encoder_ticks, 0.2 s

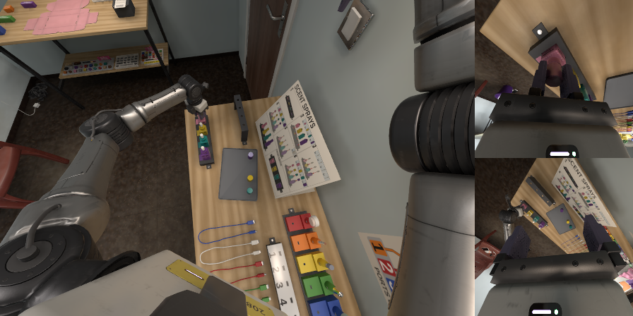R joints 106 -6 -62 41 75 -107 47, 641 44 591, 22 10 -97, 0 -100 -10, 94. L joints 53 45 -64 70 67 -80 10, 588 393 88, 1 0 -100, -19 -98 0, 26. Torso joints 386. Base. Head 24 69. Camera 211 22 749, 33 15 -93, 40 -91 0
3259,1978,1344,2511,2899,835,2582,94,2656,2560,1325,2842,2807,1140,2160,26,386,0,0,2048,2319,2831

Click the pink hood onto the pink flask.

3259,1978,1344,2512,2899,834,2582,94,2657,2561,1326,2844,2809,1133,2161,1,386,0,0,2048,2319,2831
